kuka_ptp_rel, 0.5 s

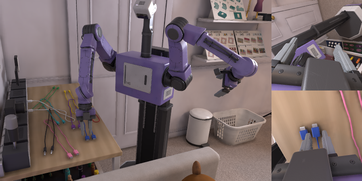R joints 141 -5 22 110 -4 -26 -19, 471 -60 38, 12 17 -98, 81 -58 0, 28. L joints 157 -6 -90 124 30 -119 63, 35 438 304, -48 -57 -67, 69 24 -69, 94. Torso joints 686. Base. Camera 1177 722 675, -77 -53 -36, -59 81 5

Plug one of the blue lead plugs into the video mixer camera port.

R: PTP_REL {A1 -1.38, A2 -0.56, A3 -0.24, A4 -0.86, A5 -0.25, A6 0.70, A7 -0.11}
L: PTP_REL {A1 -0.07, A2 0.02, A3 0.07, A4 -0.04, A5 0.11, A6 -0.05, A7 0.06}
